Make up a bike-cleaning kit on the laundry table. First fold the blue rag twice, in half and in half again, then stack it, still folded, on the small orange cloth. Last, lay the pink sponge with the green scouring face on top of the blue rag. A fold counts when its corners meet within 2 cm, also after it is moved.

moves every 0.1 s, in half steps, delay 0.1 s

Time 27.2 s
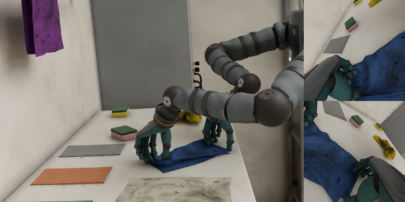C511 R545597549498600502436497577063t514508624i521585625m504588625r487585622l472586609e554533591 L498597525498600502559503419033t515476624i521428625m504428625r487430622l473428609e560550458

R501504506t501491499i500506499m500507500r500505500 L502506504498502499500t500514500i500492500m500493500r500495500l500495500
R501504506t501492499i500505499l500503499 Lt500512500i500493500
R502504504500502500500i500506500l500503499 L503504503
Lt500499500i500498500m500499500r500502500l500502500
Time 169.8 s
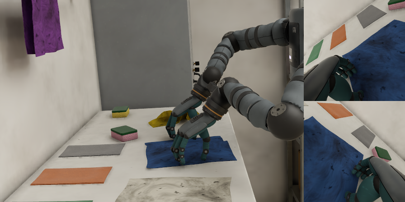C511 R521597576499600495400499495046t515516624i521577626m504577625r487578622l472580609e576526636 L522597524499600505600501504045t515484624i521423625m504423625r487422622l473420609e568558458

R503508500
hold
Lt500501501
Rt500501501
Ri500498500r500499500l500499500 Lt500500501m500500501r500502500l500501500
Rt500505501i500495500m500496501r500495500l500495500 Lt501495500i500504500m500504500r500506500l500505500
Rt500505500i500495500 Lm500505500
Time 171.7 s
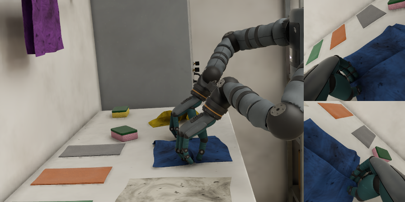C511 R521597576500600495400499495011t515531625i521556626m504558625r487556622l472560609e576526636 L522597524499600505600501504016t515470625i521437625m504441625r487445622l472439609e568558458

Ri500495500m500496501r500494499l501494500 L501508498t500494500i500504500m500505500r500505500l500505500
Rt500505500i500495500m500496501r500494499l500494500 Lt500494500i500504500m500505500r501505500l500506500
R503508500t500505500i500495499m500496500l500495500 Lt501495500i500504500m500504500l500506500
R504510501t500506500m500495500l500495500 Lt501494500i500504500m500505500l500506500
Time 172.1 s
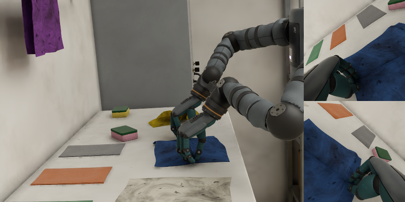C511 R520597576499600495400499495002t515534625i521550626m504552626r487548621l472552609e576526636 L522597524498600505600501504004t514464625i521442625m504447625r488452622l472447609e568558459

R504510501t500503499i500498499m500495500 Li500504500m500505500r500501500
Rt500507498i500497499m500498499 L504508498t500498499i500504500m500506500
Rt502525491i498487495m500494497 Li500505500m500501499
Rt504541481i497480490m501491494 Li500505500
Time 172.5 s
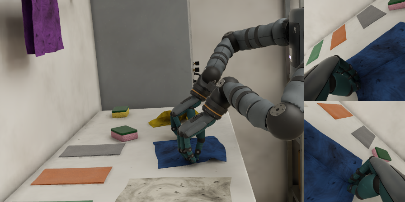C511 R520597576499600495400499495001t515534625i521549625m504550625r487547621l472549609e576526636 L522597524498600505600502504001t515464625i521447625m504451626r488453622l472451609e568558459

Rt507548473i497475486m501488493 Li500505499
Lt501495499i500505499m500501500
Rt506546473 Lt502478492i499510495m501506497
Lt505464482i498518491m501510495
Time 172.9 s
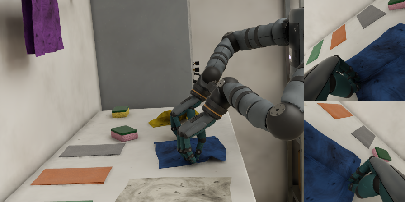C511 R520597576499600495400499495000t515537625i521550626m505551625r487547621l472549609e576526636 L522597524498600505600501504000t515464625i521449626m504450625r488453622l472451609e568558459

Lt507455474i497523487m501513493
Lt506458475
hold
hold
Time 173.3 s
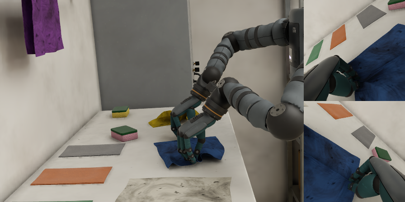C511 R520597576499600495400499495000t515537625i521550626m505551625r487547621l472549609e576526636 L522597524498600505600502504000t515460624i522448626m506450625r488453622l472451609e568558459

hold
hold
R499484502499500489500t506543476i497475487m500488493 L500480497502500488500t505462478i497523488m499511494
R494458501499502476500t504536482i497479490m500490495 L497452497503500477500t504469484i498519491m499509495
R491430495499504473500t503531486i498481492m500491496 L490428497503502474500t503474488i498516493m499508496
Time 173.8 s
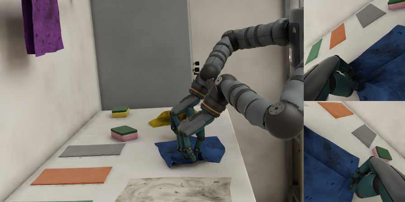C511 R520594576505600494400505495000t515537625i521551626m503551625r487547621l472549609e575525636 L522594524504600506600496504000t515459624i522448626m504450625r488453622l472451609e567558459

R500418490500508474500t502528488i498483492 L489418494501508473500t503477490i499515494m501507497
R513414484499516476500t502526490i498485494m501492497 L484414487502516476500t503480492i500514495m501506498
R521420481499522479500t502524491i499486494m501493497e482454478 L478420482499522479500t503481493i500513495m501505498
R526442475500526484500t502522492e484464479 L478442480498526483500t501482493i497511495
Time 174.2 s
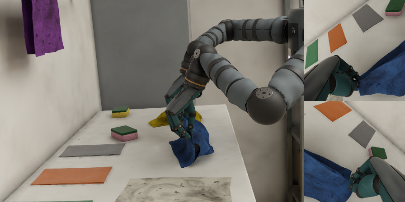C511 R521577574523597492403524505000t515537625i520551626m503551626r487547621l472549609e572514633 L519576522524597506597476496000t515460624i522448626m504451625r488453622l472451609e559549461

R531466471499528489500t502521492i499486494e485476480 L482466481499530489500t502483493
R539480467499532492500i498487495m502494497 L486480479499532494500t502483494i498511496
R545484464499534494500t501520493 L488484477498532496500t502484494
R550488461498534496500m501496498 L489488478498534496500t502485494
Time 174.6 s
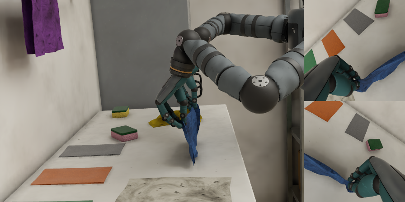C511 R530569566528595484410532529000t516538625i522551626m504549625r487547621l472549609e568507627 L514568517533594497590468471000t515460624i522448626m503451625r488453622l472451609e555542460

R550492458497534495500t501518494 L491492482498536496500
R549494455497536495500 L493494484498536496500t502484494
R550496451498536496500 L494496485498534496500
R551498446498536496500i498488495 L496498486497534497500i498510496
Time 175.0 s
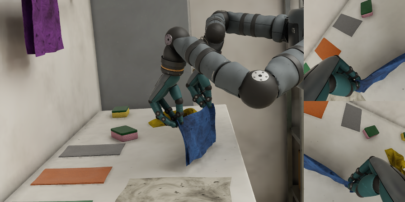C511 R540567555526593475422535551000t516538625i522551626m504549625r487547621l472549609e563505619 L512567513534593486578464449000t515460624i522448626m503451625r488453622l472451609e555539460

R548498447497536495500e473492445 L498498490497536497500t502484494
R537500461497532495500e481494456 L497500495495534496500m501505498
R521506481494528495500e491504480 L491506505494528495500
R498524509491522492500 L474524533492522494500t502485495
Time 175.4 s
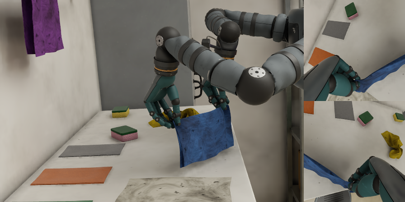C511 R548568546522592467438539568000t515538625i521551626m504549625r487547621l472549609e558504610 L510567511532591475562460432000t515460624i521448626m503451625r488453622l472451609e552538463

R478542536489516491500 L458542558491516492500
R464554553489508491500 L454552566491508492500
R459556557492502494500 L458554561491502495500
R464552551495500496500 L465554549
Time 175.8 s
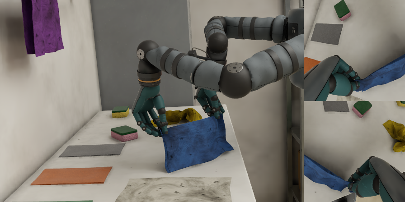C511 R541578555525587458446548569000t515538625i521551626m504549625r487547621l472549609e562512621 L500578524536587466554452431000t515460624i521447626m503450626r488453622l472451609e545537481

R470548543 L470550540499498502500
R474546535 L474546533
R476544532 L478544531
R481542526503500503500 L483542525503500503500
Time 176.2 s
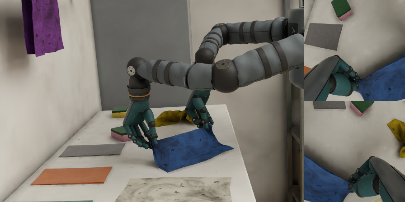C511 R534589564526587457446549568000t515538625i521551626m504549625r487547621l472549609e565518625 L494589532536587466554451432000t515460624i521447626m503450626r488453622l472451609e544536495

R486538520 L486536520
R494522511 L495520509
R500506503502500501500 L503506500500500503500
hold
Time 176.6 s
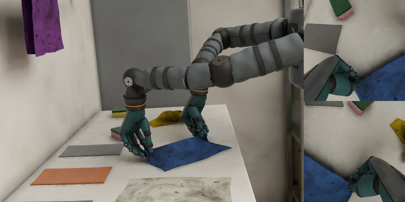C511 R532594567525588459446548569000t515538625i521551626m504549625r487547621l472549609e566521626 L491594535535588467554452431000t515460624i521447626m503450626r488453622l472451609e544535502

hold
L505498497
hold
Rt501515494i499491496m500498498r500502501l500502500 Lt502487495i499509497m501503498r500498500l500498500
